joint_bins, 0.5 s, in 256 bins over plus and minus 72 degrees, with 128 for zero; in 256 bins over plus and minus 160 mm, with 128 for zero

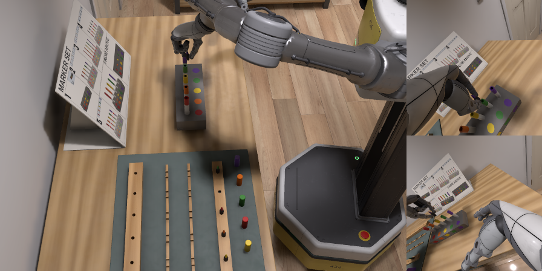R joints 30 81 -40 118 -87 28 -103, 526 -188 139, -2 90 -43, 91 -16 -38, 104, tips 9 -10 133, 25 112 135, 6 113 135, -11 113 131. L joints 110 43 -103 94 -102 52 -108, 653 16 167, 0 0 -100, -98 18 0, 1, tips 16 -37 134, 17 -61 135, 7 -48 72, -11 -45 64. Torso joints 660. Base. Camera 460 1104 1145, 8 -62 -78, -99 -13 0

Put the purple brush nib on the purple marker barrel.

128 128 128 128 128 128 129 255 128 128 128 128 128 128 128 128 128 128 128 128 125 116 130 115 129 127 125 0 128 128 128 128 128 128 128 128 128 128 128 128 128 128 128 128
